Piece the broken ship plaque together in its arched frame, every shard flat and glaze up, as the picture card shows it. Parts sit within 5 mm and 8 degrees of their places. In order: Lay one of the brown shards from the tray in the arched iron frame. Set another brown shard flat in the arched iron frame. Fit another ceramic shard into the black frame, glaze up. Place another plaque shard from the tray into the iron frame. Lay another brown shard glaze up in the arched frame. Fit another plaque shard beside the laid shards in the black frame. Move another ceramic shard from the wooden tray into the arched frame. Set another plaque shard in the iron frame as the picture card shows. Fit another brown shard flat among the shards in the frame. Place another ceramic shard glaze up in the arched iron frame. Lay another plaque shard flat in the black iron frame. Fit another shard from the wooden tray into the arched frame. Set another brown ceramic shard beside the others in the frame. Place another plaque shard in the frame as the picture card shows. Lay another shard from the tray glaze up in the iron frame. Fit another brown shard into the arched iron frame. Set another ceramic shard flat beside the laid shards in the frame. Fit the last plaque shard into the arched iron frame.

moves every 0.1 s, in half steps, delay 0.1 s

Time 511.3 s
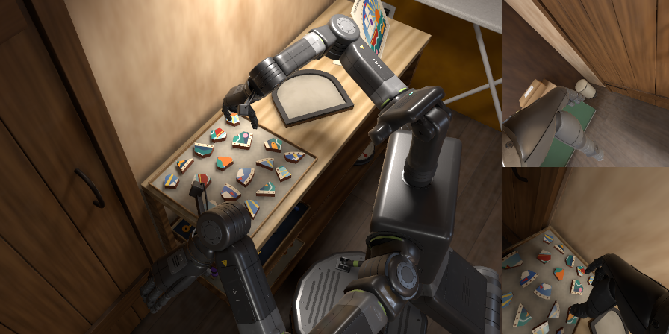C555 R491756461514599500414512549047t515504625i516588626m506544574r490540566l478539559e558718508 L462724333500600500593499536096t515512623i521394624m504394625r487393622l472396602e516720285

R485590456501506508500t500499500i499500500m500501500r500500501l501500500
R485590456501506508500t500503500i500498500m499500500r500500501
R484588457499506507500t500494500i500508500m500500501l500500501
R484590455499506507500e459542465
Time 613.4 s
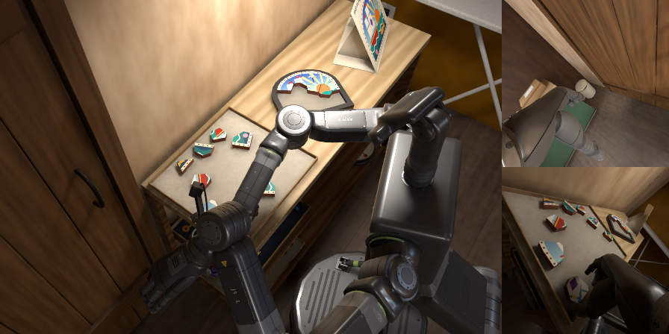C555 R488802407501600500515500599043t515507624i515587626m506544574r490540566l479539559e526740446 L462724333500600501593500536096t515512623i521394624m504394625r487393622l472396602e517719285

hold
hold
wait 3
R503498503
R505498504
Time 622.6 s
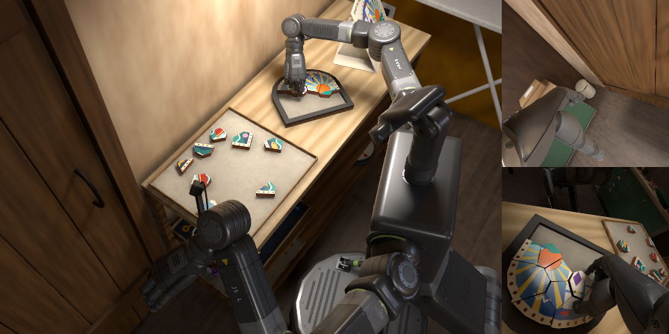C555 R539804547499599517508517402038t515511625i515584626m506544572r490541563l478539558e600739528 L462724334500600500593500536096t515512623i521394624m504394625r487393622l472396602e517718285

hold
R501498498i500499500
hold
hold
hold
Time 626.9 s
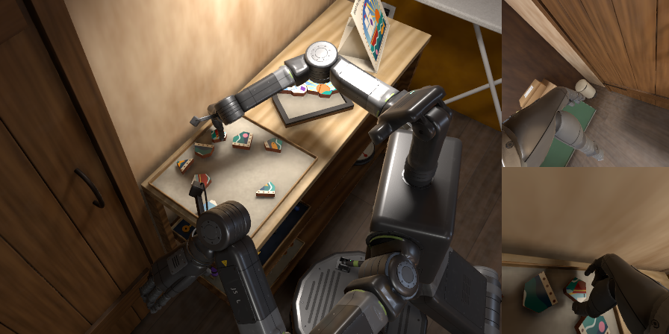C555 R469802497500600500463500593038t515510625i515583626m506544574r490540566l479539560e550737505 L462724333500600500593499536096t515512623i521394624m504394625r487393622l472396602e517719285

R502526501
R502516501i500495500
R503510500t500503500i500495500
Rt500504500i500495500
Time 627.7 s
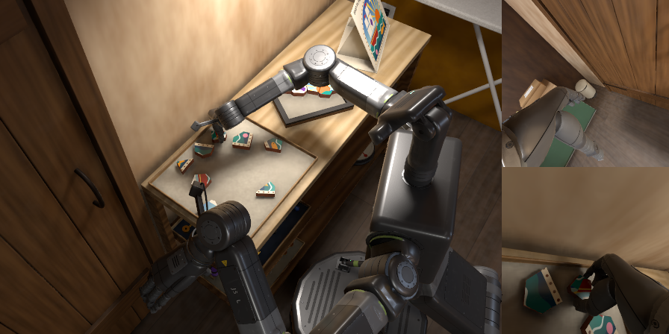C555 R469808497500600500463500593027t515516625i515573626m506544574r490540566l479539560e549740504 L462724333500600500593500536096t515512623i521394624m504394625r487393622l472396602e517719285

Rt501508498i501492498m500500498r500500498l500500498
R502496501t501511498i502487497m500500497r500500497l501500497
R502490501t501512498m500500497
R502480501i501488498m500500497r500500497l501501497
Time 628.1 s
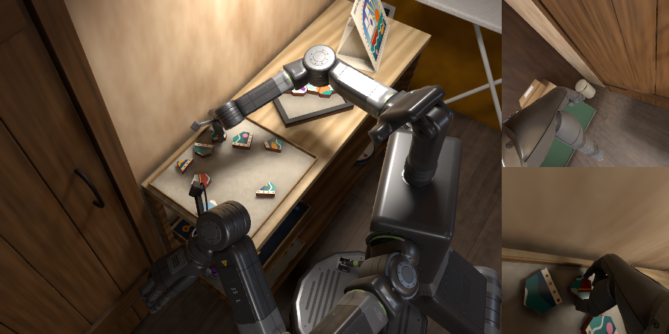C555 R469808497500600500463500593025t515517624i516572625m506544572r490540563l479539557e549740504 L462724333500600500593499536096t515512623i521394624m504394625r487393622l472396602e517719285

R503460503m500500497r500500497
R506444502500498500500m500500497l500500498
R520442507500484500500m500500497r500500497l500500498e527466523
R540452515500468500500e555468544
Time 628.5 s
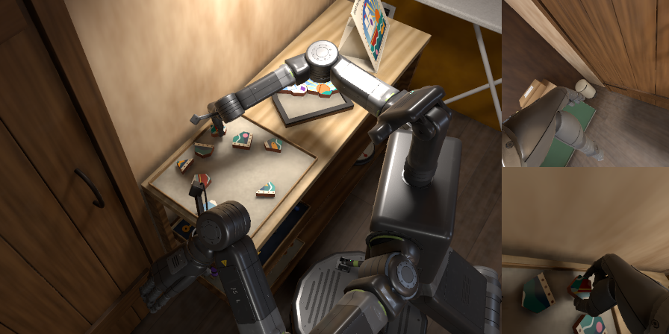C555 R469799497500600500462500592025t515518624i515572625m506544568r491540560l479540555e551737505 L462724333500600500593499536096t515512623i521394624m504394625r487393622l472396602e517719285

R566472530500444500500m500500497r500501497l500501498e599482571
R588486538500422500500e640494585
R607498544498406499500m500500497l500501498e665508580
R611498545498400499500m500501498r499501499e674512561
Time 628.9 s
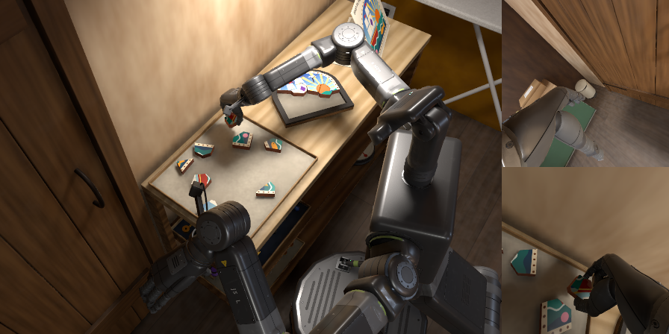C555 R484794503500600501424500565025t515518624i515572625m506544565r491541557l479541552e570733519 L462724333500600500593499536096t515512623i521394624m504394625r487393622l472396602e517719285

R600498540499410502500e650514536
R584498534499424502500e619514517
R576498531498430499500r500502499l500501499
R572498530498432499500
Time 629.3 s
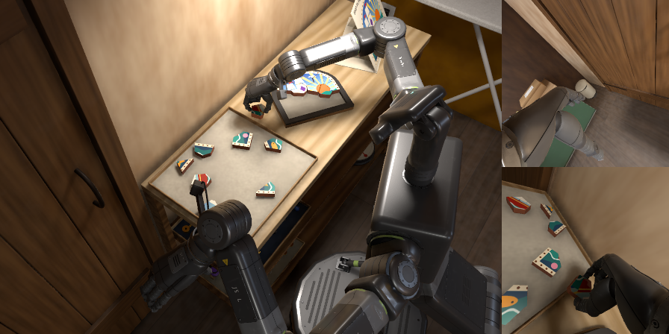C555 R504794512500600500400500509026t515518624i515572625m506545563r490542557l478541551e602735529 L462724334500600500593500536096t515512623i521394624m504394625r487393622l472396602e517719285

R573500531500432500500
R573498531500432500500
R579500533500428500500
R582502533500422500500
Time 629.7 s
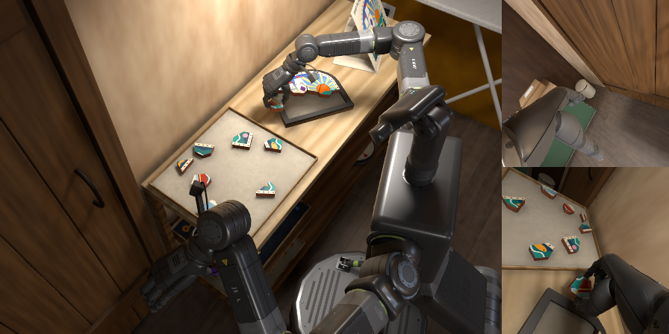C555 R520794519500600500408500460026t515518624i515572625m506545563r490543556l478542550e617739528 L462724334500600500593500536096t515512623i521394624m504394625r487393622l472396602e517719285

R589506534500418500500
R598512539498410499500
R600514540500408497500
R585514533501420498500
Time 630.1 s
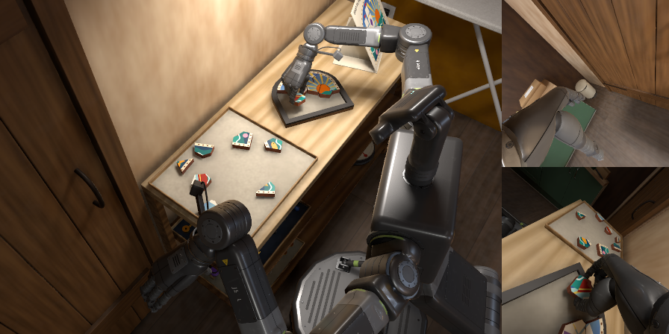C555 R539797527499600500448499414026t515518624i515572625m506545563r490543556l478542550e622741528 L462724334500600500593500536096t515512623i521394624m504394625r487393622l472396602e517719285

R561512523500442497500
R538508514500464497500
R518502507500482497500
R507500501
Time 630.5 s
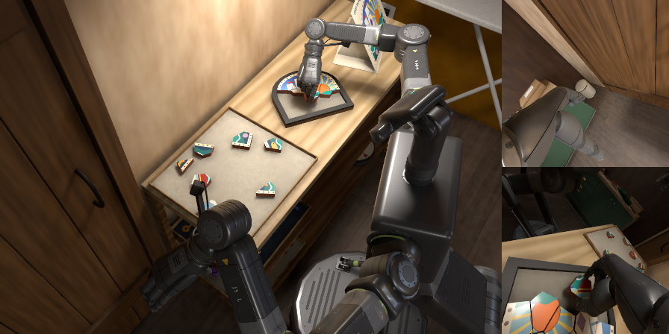C555 R550799532499600499483499402026t515518624i515572625m506545563r490543556l478542550e621742528 L462724334500600500593500536096t515512623i521394624m504394625r487393622l472396602e517719285

hold
R500498497501500498500
hold
R500500497t500509499i501491498m500500499
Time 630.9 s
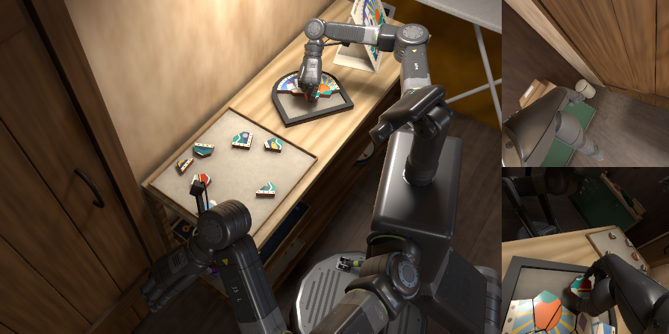C555 R551799532500600500484500401026t515518624i515572625m506545563r490543556l478542550e620742528 L462724334500600500593500536096t515512623i521394624m504394625r487393622l472396602e517719285

R501510498500498500500t500507499i501493498
R503520497t500506500i501494499m500500501r500500501l501499501
R501522498t500505499i500495499m500500502r500499502l501499502
R501518498t500505500m500499503
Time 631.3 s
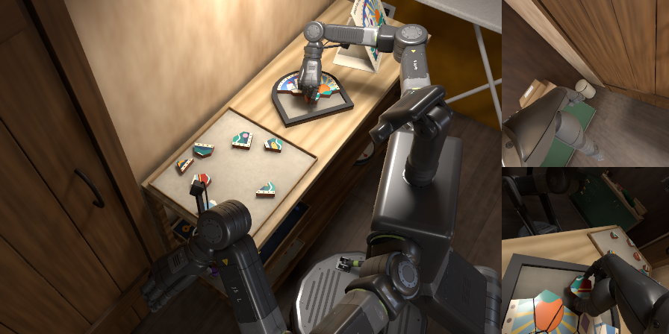C555 R551802532500600500485500401027t515517624i515572625m506545563r490543556l478542551e620742528 L462724334500600500593500536096t515512623i521394624m504394625r487393622l472396602e517719285

R501512498t500504500i500496500m500499503r500499502l500499502
R500508497m500499503r500499502l500499502
Rr500499502l500499502
R501500498m500500502r500499502l501500502
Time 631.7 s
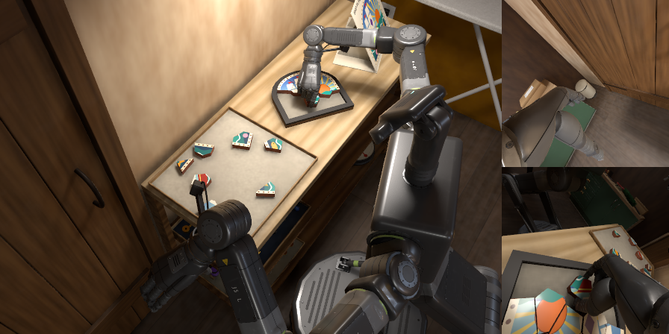C555 R551805532500600500485500401026t515517625i515573626m506544567r490542559l478540554e619742528 L462724334500600500593500536096t515512623i521394624m504394625r487393622l472396602e517719285

Rt500504499
Ri501496499m500500502r500500501
Rr500500501l500500501
hold
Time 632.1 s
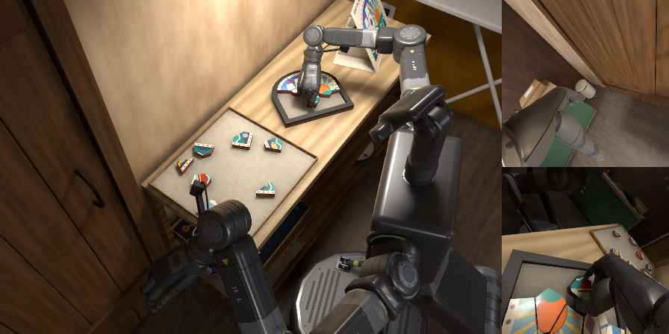C555 R551806532500600500485500401026t515517624i515573626m506543569r490541561l479540555e619742528 L462724334500600500593500536096t515512623i521394624m504394625r487393622l472396602e517719285

hold
hold
R500496497t500503500e495492503
R498496496
R497496497500500500500
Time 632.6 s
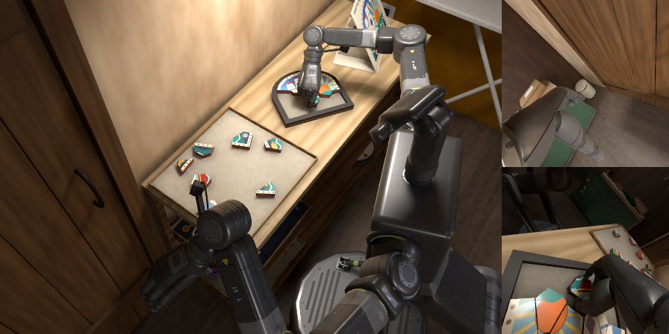C555 R551806532500600499485499401026t515517624i515573625m506543570r490541562l479540556e619742528 L462724334500600500593500536096t515512623i521394624m504394625r487393622l472396602e517719285

hold
hold
R501492498510500498500i500498500
R501490498522500495500t500501500i500499500
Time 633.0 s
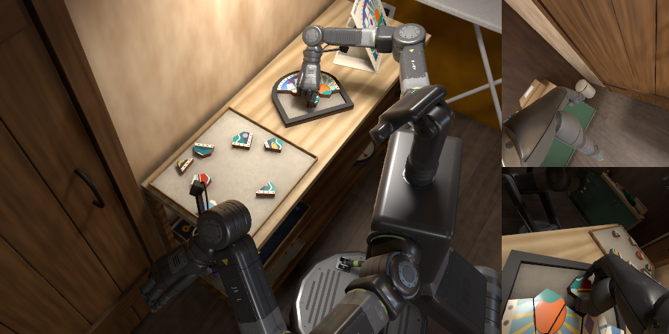C555 R550805532500600499485499401027t515516624i515572625m506543570r490541562l479540556e619741528 L462724334500600500593500536096t515512623i521394624m504394625r487393622l472396602e517719285

R501488496527500496500t500499500i500501500
R501490496524500497500
R502492504515500497500t500498500i500502500
R504498517t500497500i500504500
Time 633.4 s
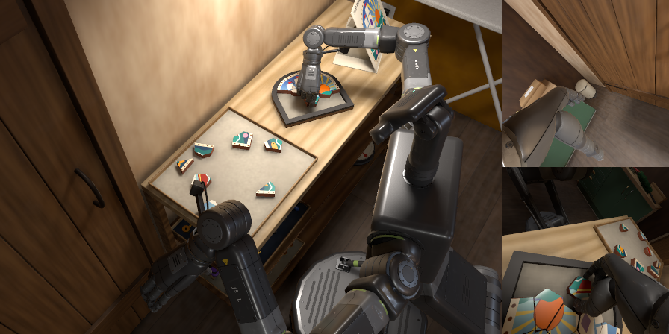C555 R551804532503599516485516402028t515515625i515573625m506543570r490541562l479540556e621741528 L462724334500600500593500536096t515512623i521394624m504394625r487393622l472396602e517719285

R505500522t500499500
R505498522i500502500
R503498515
R501498508
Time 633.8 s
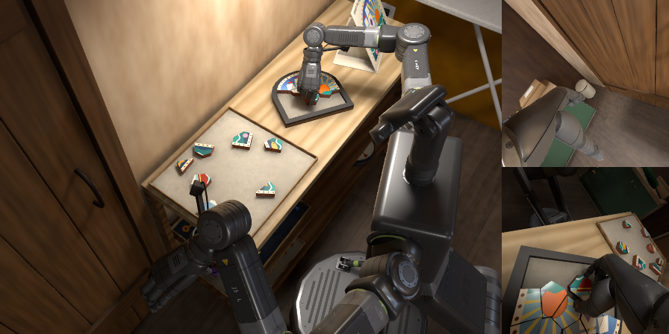C555 R551804536503598518485519403032t515514625i515578625m506543570r490541562l479540556e621741528 L462724334500600500593500536096t515512623i521394624m504394625r487393622l472396602e517719285

R500498503
hold
R501498498
Ri500499500
Ri500500499m500500502r500500502l500500502
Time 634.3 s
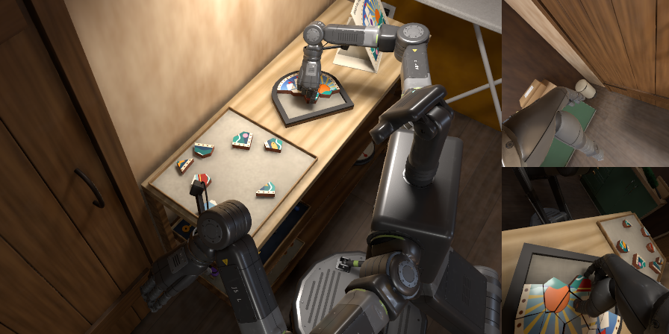C555 R552804537503598518485519403032t515514625i515578625m506543570r490541562l479540556e621741528 L462724334500600500593500536096t515512623i521394624m504394625r487393622l472396602e517719285

Rt500501500i500501500m500500503l500499502
Ri500501500m500500503r500500502l500499502
Rm500500502r500500502
Rt500497500i500503500m500500502l501500501
R501494498t500492500i500508500r500500502l501500501
R501488498r500499501
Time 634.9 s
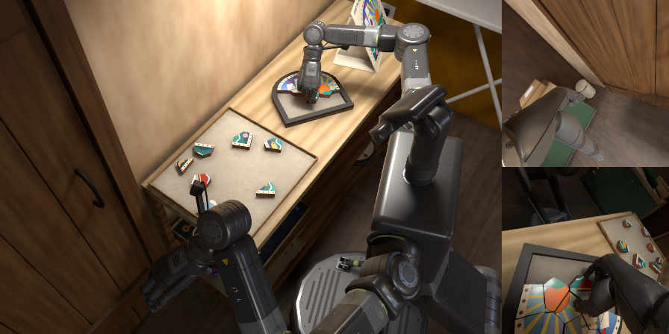C555 R552804537503598518485519403032t515514625i515579625m506543573r490541565l479539558e621741528 L462724334500600500593500536096t515512623i521394624m504394625r487393622l472396602e517719285

R498478499i500505500l500500501
R497470495
R481468482498502499500
R462472465497506500500
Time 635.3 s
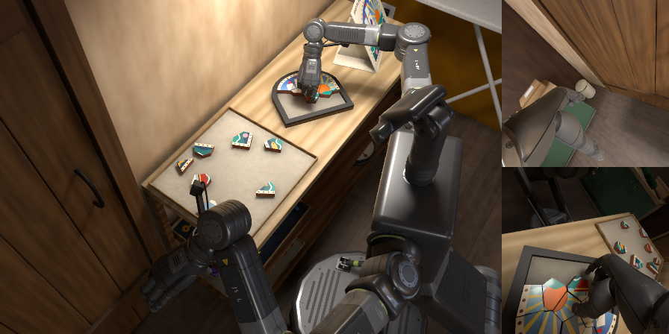C555 R551800537503598518485519403043t515507625i515587625m506543574r490540566l479539559e621740528 L462724334500600500593500536096t515512623i521394624m504394625r487393622l472396602e517719285

R437484441496508502500
R419494426496512502500
R407496415496514502500e432486505
R403498410496514502500e426482500
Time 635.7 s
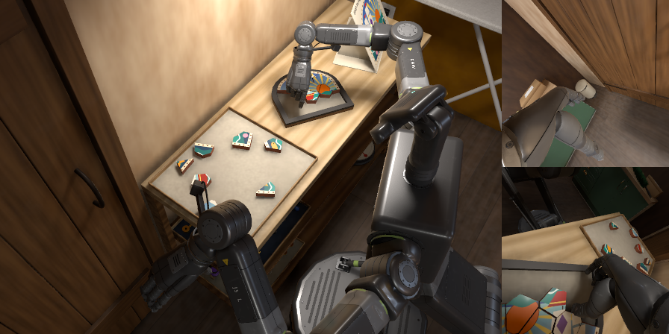C555 R539796526504599516479516404043t515507625i515587625m506543574r490540566l479539560e613739529 L462724334500600500593500536096t515512623i521394624m504394625r487393622l472396602e517719285

R402496409495514503500e419486497
R402498409495514503500e417490492
R405500411495514503500e415498488
R403498410493514505500e415496483
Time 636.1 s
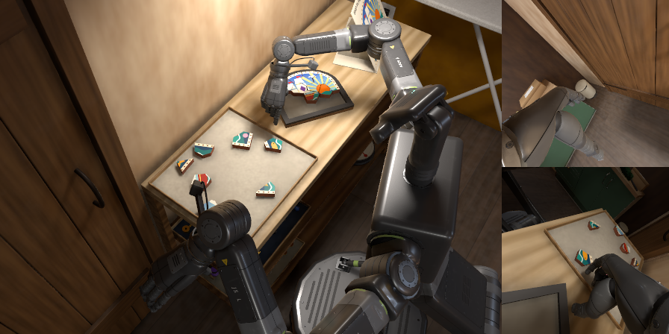C555 R518796506505599512469513406043t515507625i515587625m506543574r490540566l479539560e596736528 L462724334500600500593500536096t515512623i521394624m504394625r487393622l472396602e517719285

R402496409493514505500e410496476
R404498413495514503500e408496469
R405498411495514503500e409496462
R403500410496514505500e410498455
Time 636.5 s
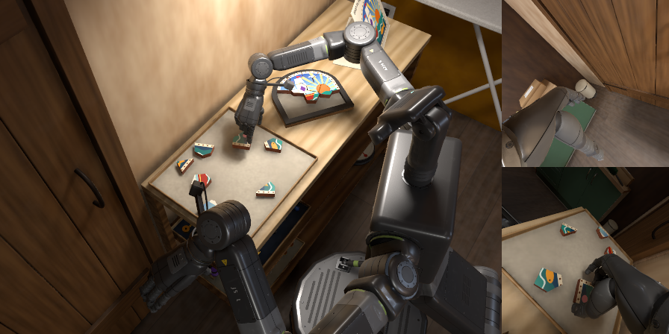C555 R497796486504600507459508409043t515507625i515587625m506543574r490540566l479539560e577735522 L462724334500600500593500536096t515512623i521394624m504394625r487393622l472396602e517719285

R403504410496514505500e406504447
R404510413496514505500e411508440
R404514416495514506500e418512436
R410520418495514506500e421518430
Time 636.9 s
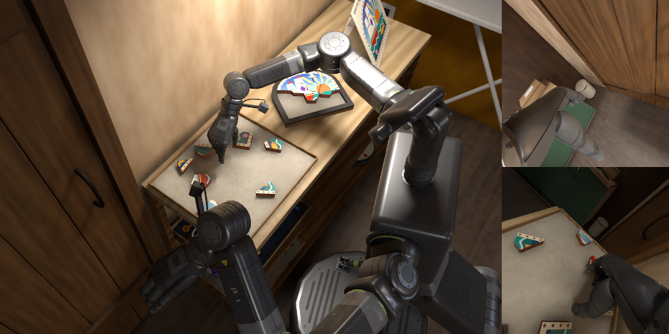C555 R477797467503600504450505413043t515507625i515587625m506543574r490540566l479539560e557735511 L462724333500600500593500536096t515512623i521394624m504394625r487393622l472396602e517719285

R425520431496512505500
R440516447499510504500
R465512470
R485504487
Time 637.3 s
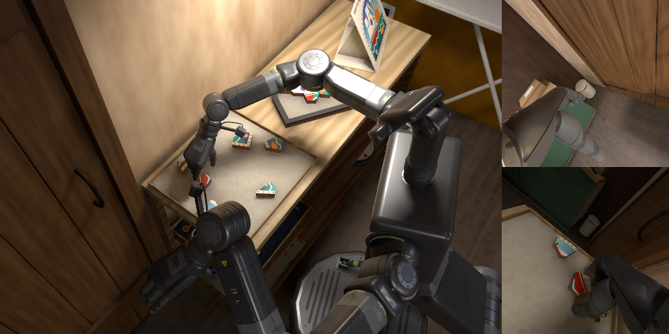C555 R460802451501600501443501418043t515507625i515587625m506543574r490540566l479539560e543739497 L462724333500600500593500536096t515512623i521394624m504394625r487393622l472396602e517719285

R496500499499502502500
R500498500
hold
hold
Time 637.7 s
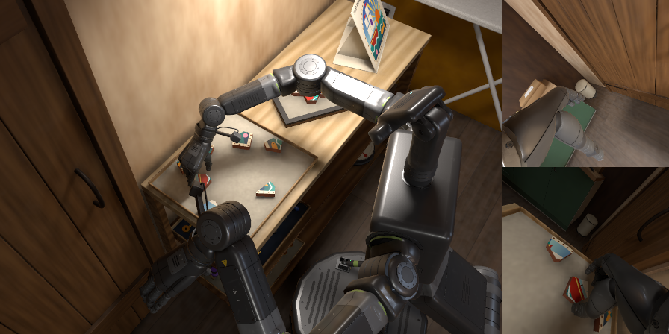C555 R457803449500600500441500419043t515507625i515587625m506543574r490540566l479539560e541740494 L462724333500600500593500536096t515512623i521394624m504394625r487393622l472396602e517719285

hold
hold
R503498503
R505498504
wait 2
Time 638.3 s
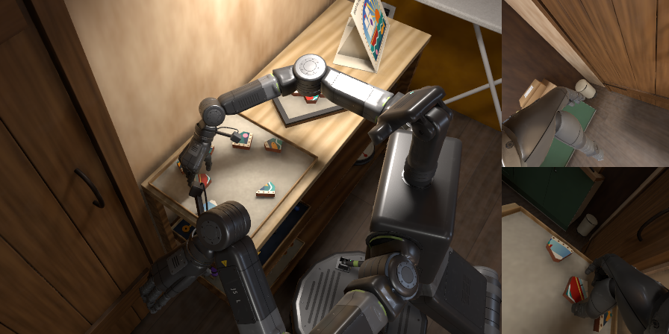C555 R458803449500600500441500419043t515507625i515587625m506543574r490540566l479539560e541740495 L462724333500600500593499536096t515512623i521394624m504394625r487393622l472396602e517719285

hold
R502510501t500505500i500495500
R503524503500502500500
R504526501i500495500
R504518501499502502500t500503500i500495500
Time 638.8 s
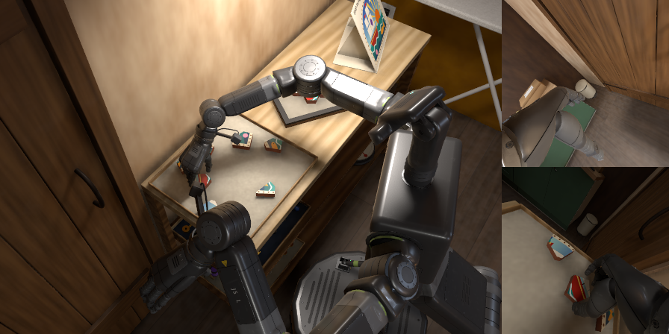C555 R458805449500600500441501419038t515510625i515583625m506543574r490540566l479539560e541742495 L462724333500600500593499536096t515512623i521394624m504394625r487393622l472396602e517719285

R503508500t500503500i500495500
Ri500495500
Rt501499500i500499500
Rt501503500i501496500
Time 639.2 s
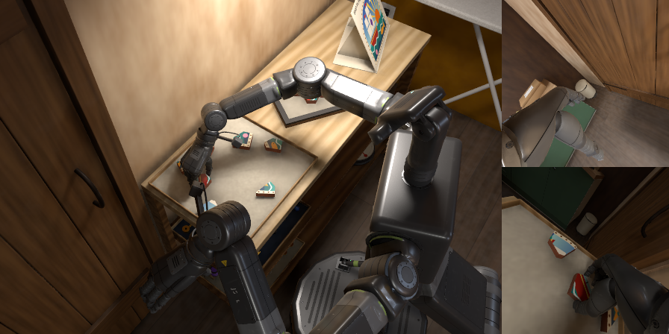C555 R458808449500600500440500420033t514513625i515579625m506543574r490540566l479539560e542744495 L462724333500600500593499536096t515512623i521394624m504394625r487393622l472396602e517719285

Rt501508499i501492499m500500497r500501498l500500498
Rt500512499i501489499r500500497
Rm500500497l501500497
R502496501t500513498i501488498m500500497r500500497
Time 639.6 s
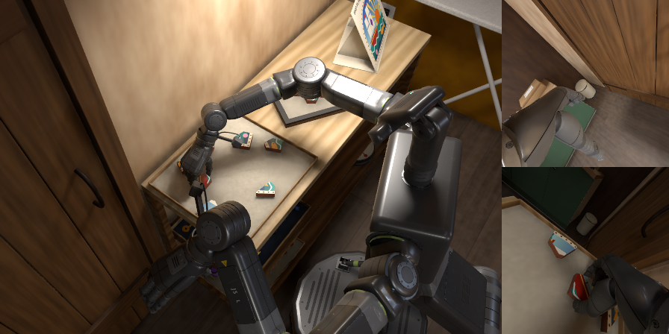C555 R458808449500600500440500420032t515513624i515577625m506543572r490540564l479539558e542744495 L462724333500600500593499536096t515512623i521394624m504394625r487393622l472396602e517719285

R502490501m500500497r500500497l501501497
R502480501m500500497
R503460503t501512499m500500497r500500497l500500498e502472501
R506444505500502500500m500500497l500500498
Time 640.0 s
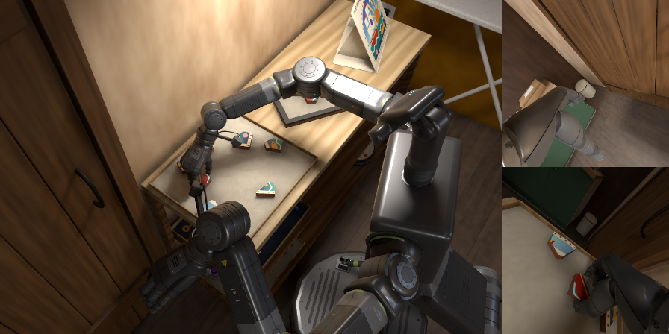C555 R458806449500600500440500420031t515514624i515577625m506544568r491540561l479540555e542743495 L462724333500600500593499536096t515512623i521394624m504394625r487393622l472396602e517719285

R518440516500508500500m500500497r500501497l500500498
R534452531500516500500
R557470556500528500500m500501498r499501498l500501498
R577486579500538500500e587452574
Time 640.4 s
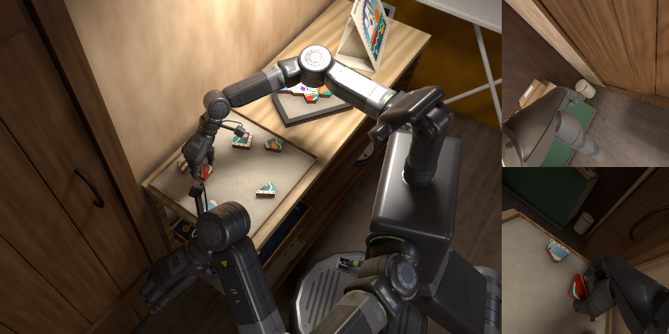C555 R461796452500600500436500423031t515514624i515577625m506544565r491541558l479540553e546734500 L462724333500600501593499536096t515512623i521394624m504394625r487393622l472396602e517719285

R594494593500544500500e601450573
R599496597500546500500m500501499r500502499l500501499e610452565
R600498596498548499500e612468556 Le499500502
R600500596498548499500e616498552
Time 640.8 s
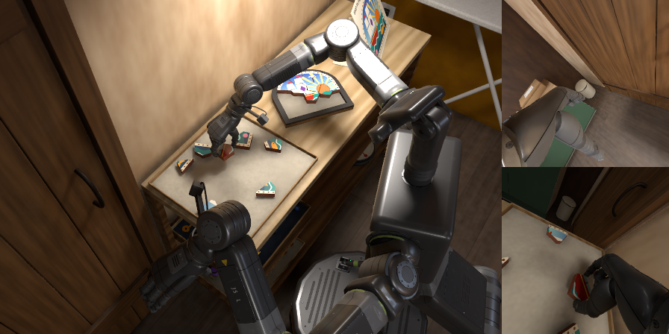C555 R479794471499600501415500447032t515514624i515577625m506545563r490541556l478541551e567724516 L462724334500600500593500536096t515512623i521394624m504394625r487393622l472396602e517719285

R597498596498548499500e626524549
R599498597501548498500e625536538
R599496597501548498500e629544528
R599498600501550498500
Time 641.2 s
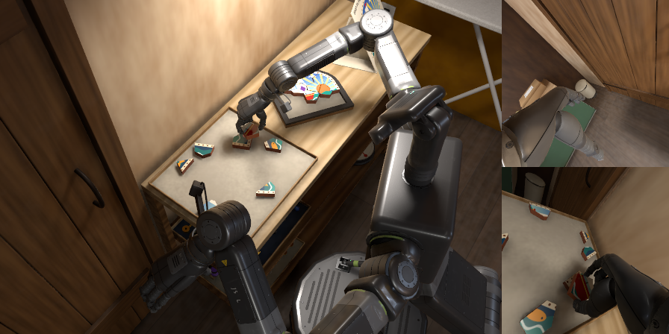C555 R499794492499600500402499479032t515514624i515577625m506545563r490543556l478542551e594727526 L462724334500600500593499536096t515512623i521394624m504394625r487393622l472396602e517719285

R599502600500550497500
R599504600500550497500
R596510597501548498500
R593514592501546498500
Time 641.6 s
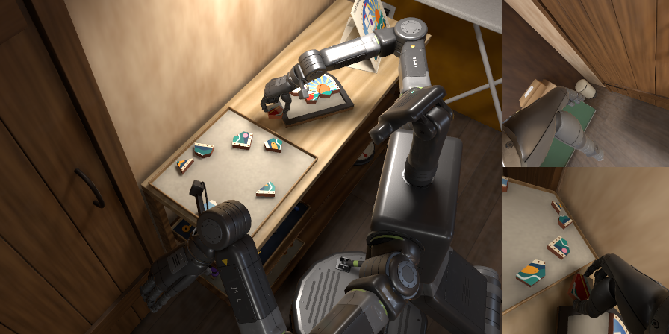C555 R520795513499600499401499516032t515514624i515577625m506545563r490543556l478542551e621738528 L462724334500600500593500536096t515512623i521394624m504394625r487393622l472396602e517719285

R580516579501538498500
R560514562501530498500
R537508540500518497500
R519502518500510497500
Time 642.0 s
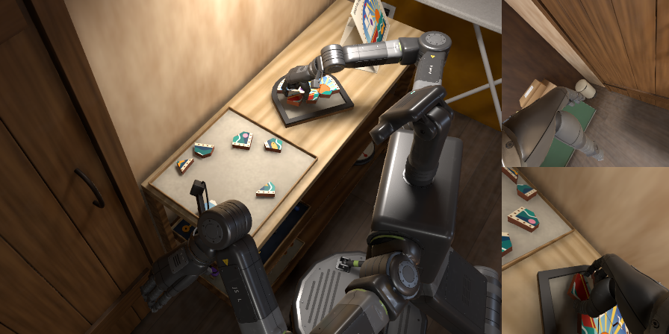C555 R536798530499600500410499543032t515514624i515577625m506545563r490543556l478542551e638746523 L462724334500600500593500536096t515512623i521394624m504394625r487393622l472396602e517719285

hold
R502498501
hold
hold
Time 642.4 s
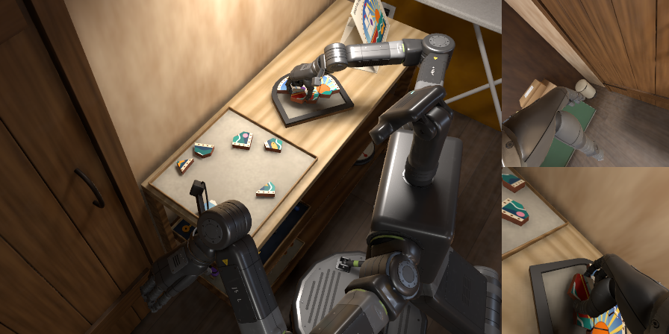C555 R539799533500600500412500547032t515514624i515577625m506545563r490543556l478542551e639746523 L462724334500600500593500536096t515512623i521394624m504394625r487393622l472396602e517719285

hold
hold
R498498499
R497498497
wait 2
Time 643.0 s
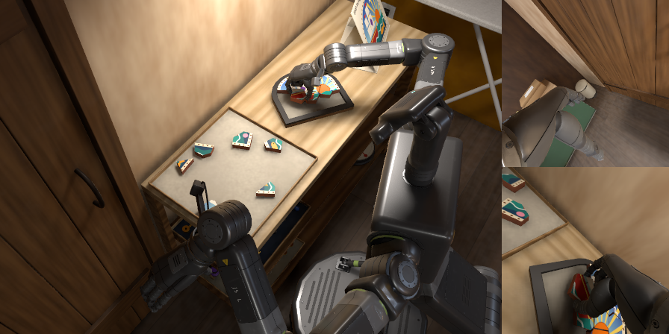C555 R539799533500600500412500547032t515514624i515577625m506545563r490543556l478542551e639746523 L462724334500600500593500536096t515512623i521394624m504394625r487393622l472396602e517719285

hold
R500508500502500501500t500510499i500491499
R500520500502498501500t500508499i500493499
R500524500t500506499i500494499m500499501r500500501l500500501
R500520500m500499502r500500502l501499502
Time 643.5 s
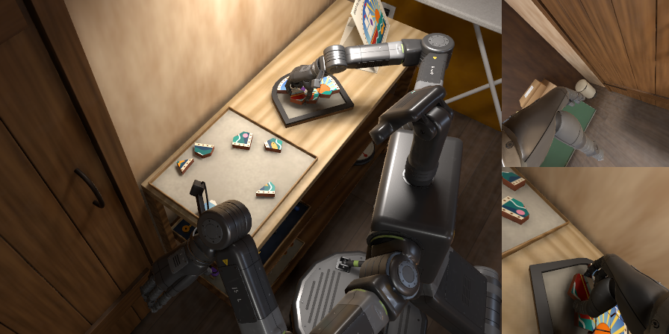C555 R538801533500600500412500547033t515514624i515577625m506545563r490543556l478542551e639746523 L462724334500600500593500536096t515512623i521394624m504394625r487393622l472396602e517719285

R502514501t500505500i500495500m500499503r500499503
R504508501t500505500m500500503l501499502
R504504501t500504500i501496500m500500503r500499502l500499502
R504502501r500499502
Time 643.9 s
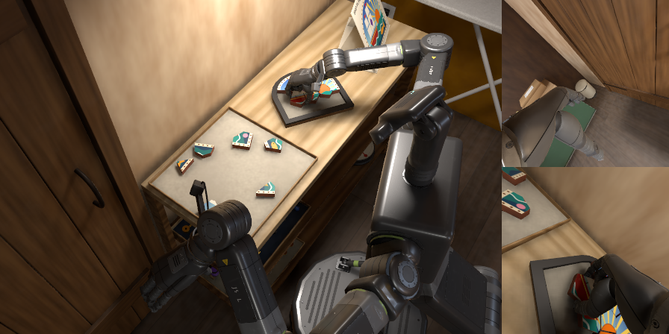C555 R539805533500600500411500546033t515513624i515577626m506544566r490542559l479541553e639746523 L462724334500600500593500536096t515512623i521394624m504394625r487393622l472396602e517719285

Rm500499502l500500502
Rr500500502
hold
Rm500500501
R501498498t500503500i500497500
